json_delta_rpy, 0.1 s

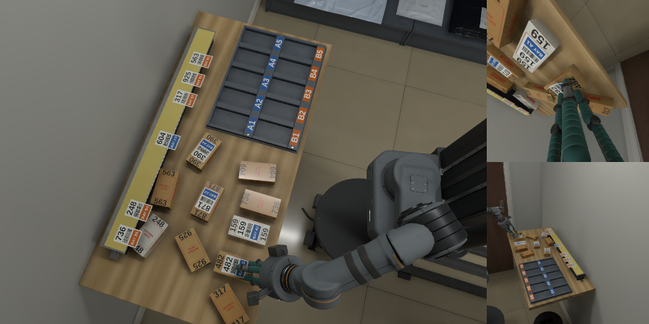R 511 307 -1, 50 -10 -86, -85 16 -51, 29. Camera 516 374 1028, 3 -34 -94, -99 -10 0

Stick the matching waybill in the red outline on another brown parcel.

{"arm": {"position": {"x": -1.1, "y": 0.4, "z": 0.1}}}
